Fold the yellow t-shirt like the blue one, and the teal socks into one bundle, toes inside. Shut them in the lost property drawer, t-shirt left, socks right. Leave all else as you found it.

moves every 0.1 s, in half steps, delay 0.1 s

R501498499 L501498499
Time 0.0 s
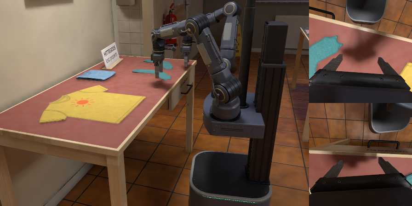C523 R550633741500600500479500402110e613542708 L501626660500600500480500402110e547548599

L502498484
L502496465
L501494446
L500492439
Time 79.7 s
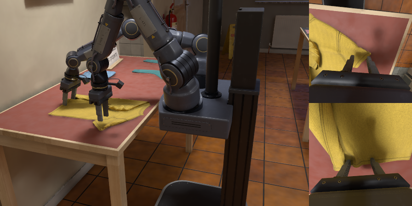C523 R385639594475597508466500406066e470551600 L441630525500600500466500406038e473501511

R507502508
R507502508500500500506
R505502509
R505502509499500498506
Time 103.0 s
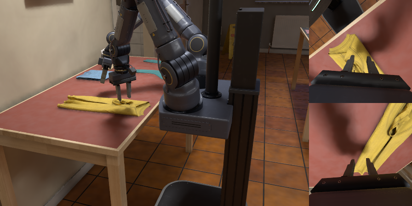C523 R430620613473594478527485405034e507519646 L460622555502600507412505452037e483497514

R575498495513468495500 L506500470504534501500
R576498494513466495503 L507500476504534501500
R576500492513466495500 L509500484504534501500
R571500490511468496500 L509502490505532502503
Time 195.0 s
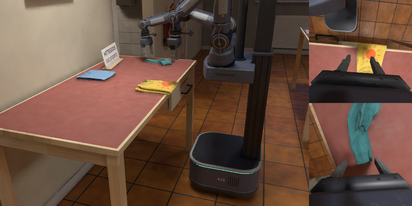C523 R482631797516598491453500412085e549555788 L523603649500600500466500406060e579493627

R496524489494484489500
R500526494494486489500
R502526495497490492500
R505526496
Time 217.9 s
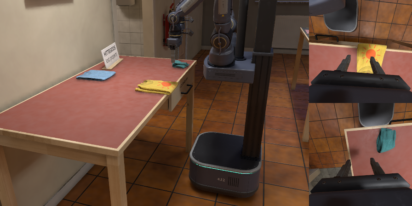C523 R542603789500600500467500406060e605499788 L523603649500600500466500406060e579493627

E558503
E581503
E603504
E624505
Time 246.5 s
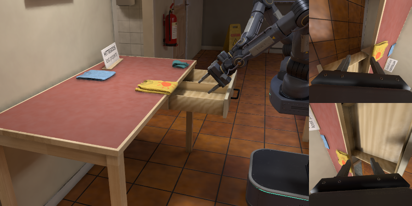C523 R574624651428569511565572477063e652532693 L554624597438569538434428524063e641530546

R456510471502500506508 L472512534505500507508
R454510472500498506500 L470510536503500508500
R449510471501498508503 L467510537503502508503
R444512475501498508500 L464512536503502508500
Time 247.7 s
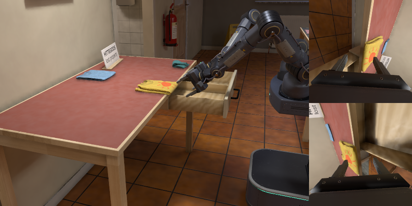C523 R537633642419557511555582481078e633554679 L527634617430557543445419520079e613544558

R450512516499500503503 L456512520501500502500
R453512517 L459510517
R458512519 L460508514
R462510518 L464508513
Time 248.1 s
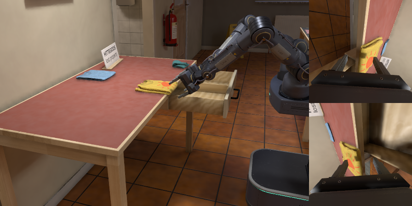C523 R528636645418556511554582481078e629561679 L519636620430557544446418519079e607550561

R468506518 L470506511
R481502513 L485502505
hold
L503496501
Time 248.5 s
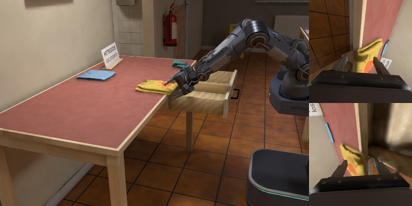C523 R523637648418556511554582480081e628564679 L515638622430557544446418519079e605553562

R504498499
hold
hold
R503498501
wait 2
R499502503499500496491 L498500501499500496493
R497506503497500492482 L496504501497500492484
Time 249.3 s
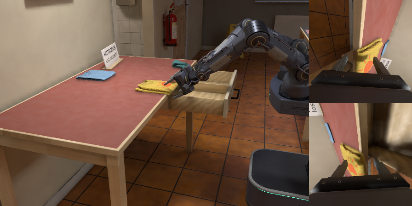C523 R524637647418557511554582481081e628565679 L514638622430557544446418519079e604553562

R495510504497500491500 L495508504497500492500
R495512504497500491483 L494510506497500492480
R493510505497500492500 L493510505497500491500
R493510505497500492492 L493510505497500491492
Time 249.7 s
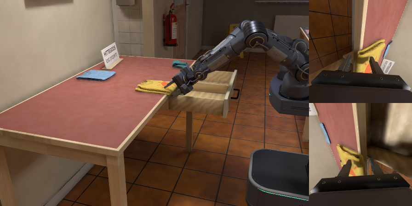C523 R522640648422562510560577479054e626568681 L513640622434562542441422521053e603554565

R497510503497500492500 L495510504497500492500
R497510503498500494500 L497508503
L499504503499500498500
R503504501500500500494 L503504501499500498494
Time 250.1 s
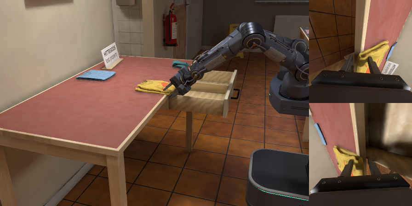C523 R520642648425566509563574478046e625571681 L511642623437566542437425522046e602555566

R504500501501500502500 L504500501499500503500
R506500500501500502492 L508498499499500504493
R508498499501500504500 L508496499501500504500
R510500499502500506494 L508498497501500504493
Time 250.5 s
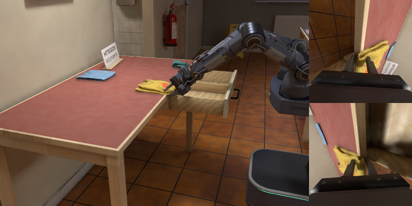C523 R521641649424564509561576478033e626570681 L512641623435564542439424522033e602555566

R510498499502500506500 L508496497502500506500
R509500497502500506490 L510498499502500506490
R509496497502500506490 L508496499502500506490
R511500496501500504491 L509498497502500506492
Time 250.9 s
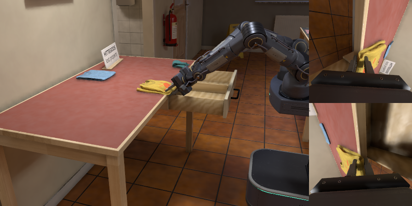C523 R522640648420559511557580480019e627567679 L513640622432560543443421520018e603555564

R510496499502500506491 L509496497502500506500
R510500499502498506494 L509498497501500504494
R508498499499500503494 L508496499501500502494
R508502499
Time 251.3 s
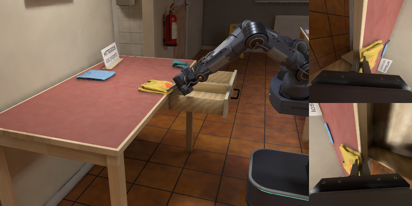C523 R523639648418556511553582481009e627565678 L514639622430556544446418519008e604554562

R506502500499500498500 L506500498
hold
hold
hold
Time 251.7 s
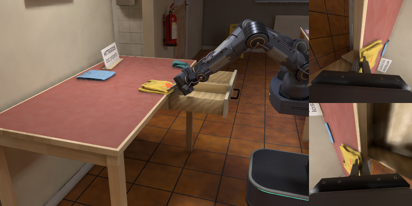C523 R523638648418556511554582481008e627565678 L514639622430556544446418519008e604554562

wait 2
R513502506500500500500 L511502507501500502500
R521502512501500502500 L519502512
R528502518501500504500 L525502517501500504500
R526502520501500504500 L526502520499500504500
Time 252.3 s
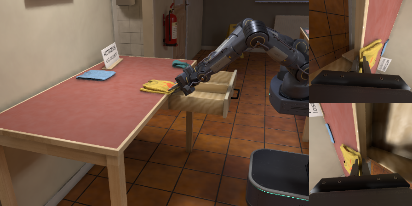C523 R526639649417554511552583481008e629562679 L517639624429555544448417518008e604553564

R524502525 L525502523
R519500529501500502500 L521500529501500502500
R518500532 L518500532
R519500536501500502500 L519500536501500502500
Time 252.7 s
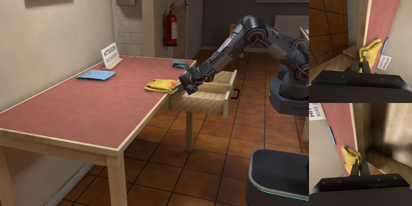C523 R530639655416553511551584482008e630559683 L521640629428553544449416518008e604550569

R520498539 L519498540501500504500
R519498540501500504500 L519498540e494498532
R517498541 L517498541e494500532
R517500543 L517498543499500503500
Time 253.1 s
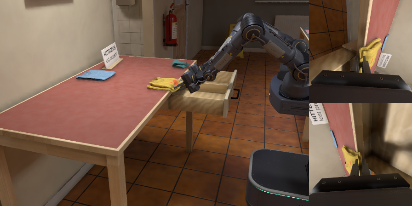C523 R533639663415551512549585483008e632556689 L524639637427552545450415517008e603549576

R519498546501500502500 L519498546501500504500
R519498546501500504500 L519498546501500504500
R519498546 L519500546
R521498546 L519498546501500502500
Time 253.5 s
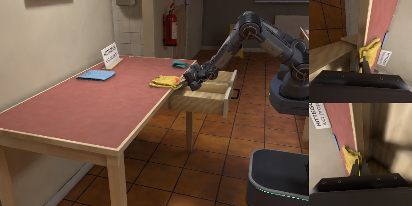C523 R537639674414550512548586483008e634555696 L528640648426550545452414517008e603548585

R521498546501500502500 L521498546501500502500
R521500546 L522498545
R521500548 L521498548
R521498548 L521498548
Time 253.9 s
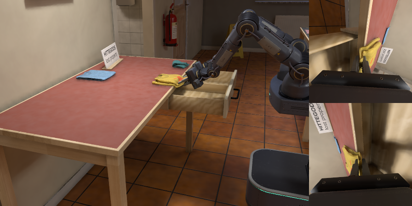C523 R541639682414549512547587484008e637553704 L532640657426550545452414517008e604547594

R522498545 L521498548
R521498541 L521498541e503502533
R521498535 L521498535
R521498529 L523498528
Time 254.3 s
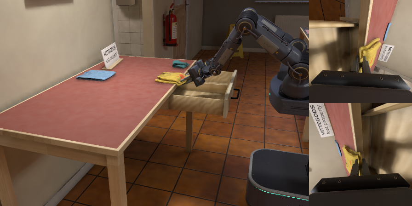C523 R545639691414549512547587484008e640552712 L536639665426550545452414517008e605546601

R523498522 L524498519
R526500514 L524500513
R529500509 L529500509
R531502504 L532502506
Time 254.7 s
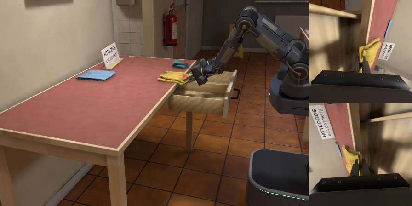C523 R551640695414549512547587484008e643550715 L542640669426550545452414517008e607545605

R532502501 L532500501
R529500498 L529500498
R519500500 L518500498
hold
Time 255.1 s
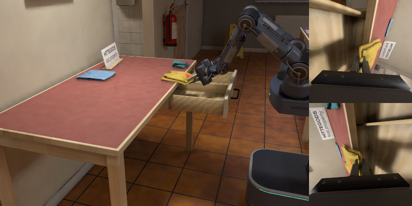C523 R556640695414549512547587484008e645549717 L547640669426550545452414517008e608544606

R502500499
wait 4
L501498497
hold
hold
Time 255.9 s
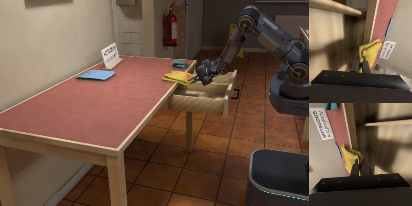C523 R556640695414549512547587484008e645549717 L546640669426550545452414517008e608544605

hold
R511500496 L511500496
R521502493499500498500 L521504493499500498500
R527506492499500496500 L526506491499500496500
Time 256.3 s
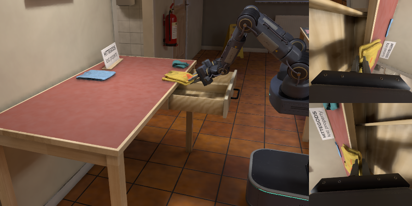C523 R558641694414550512548586483008e645549717 L549641668426551545451414517008e608544605

R528508490498500494500 L528508490499500496500
R530510489498502494500 L530510489498500494500
R532510489498500494500 L532512489498500494500
R532514489497500492500 L532514489497500492500e501500496
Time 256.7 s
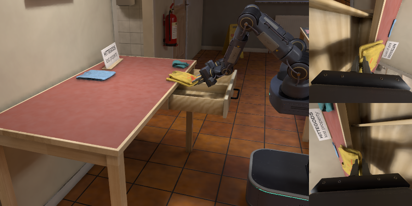C523 R564643692416554512551584482008e646548717 L554643666428554544448416518008e609542605

R533518490497500491500 L534518488497500491500
R532524489495500487500 L534524488495500487500
R534528488495500485500 L532528489495500485500
R530530489494500483500 L530530489494500483500
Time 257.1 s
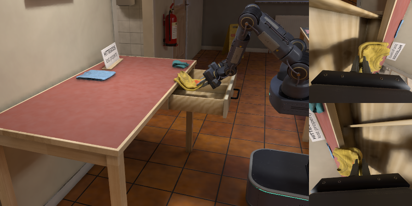C523 R570648690421561510558578479008e646547717 L561648664433561542441422520008e610542605

R528532490493500481500 L528530490493500481500
R524528491493500481500 L524528491493500481500
R521524493494500483500e496492482 L518526491494500483500
R517522494494500483500e497492480 L517524494494500483500
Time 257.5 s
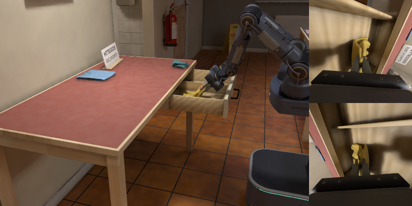C523 R575654688430571507568569476008e646547715 L566654662442571539432431524008e610542606

R515522495493500481500e498492482 L517520494494500483500
R514520497493500481500 L515520495492500484500
R513518495494500483500 L511518496494500483500
R511518496495500485500 L509518497494500483500
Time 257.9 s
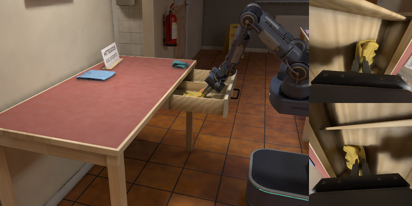C523 R578659687441581503577558472008e645545711 L569659661453581536423443527008e612541609

R509518497495500485500 L509518495495500485500
R509518497495500487500 L508516497495500487500
R508516497495500487500 L508516497495500487500
R508514499496500489500 L506514498496502489500
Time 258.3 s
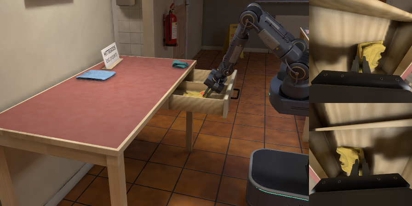C523 R579663686448586500582550471008e643544705 L570663660460586533418450529008e613542614

R504508499497500491500 L506510498497500491500
R504506499 L503506497
L502500499499500498500
hold
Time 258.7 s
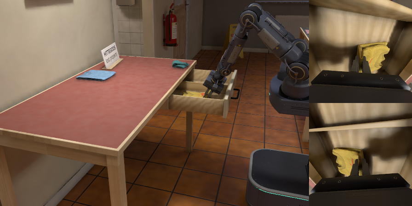C523 R580664686452588499584546470008e642544700 L570665660464588532416455530008e614542616

hold
R516516496498500488500 L508504497497500492500
R518514496494500483514 L513508495495500485514
R506498494493500487500 L513506493495500485500
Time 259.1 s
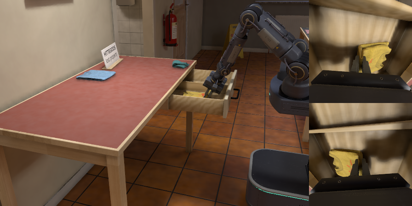C523 R581666685458591496587539469008e641543686 L572666660470591530413461531008e615542618

R508492497496500489537 L513502495495500487537
R512496498497500486500e498514418 L513500495495500485500
R514496497497500486540e499514439 L513496495495500485540
R514494497495500487540e500512458 L511492496495500487540e524498532
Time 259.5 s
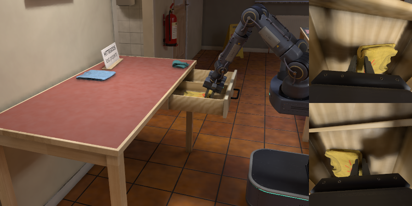C523 R583665685466594494590531468008e641544668 L574666659478594527410470532034e618541623

R514492497495502487540e502510470 L513490495494500489540e523498530
R512490498496502489540 L510488499495500491540
R510488499497500492540 L509488497497500492527
R508488497499500498540 L508488497
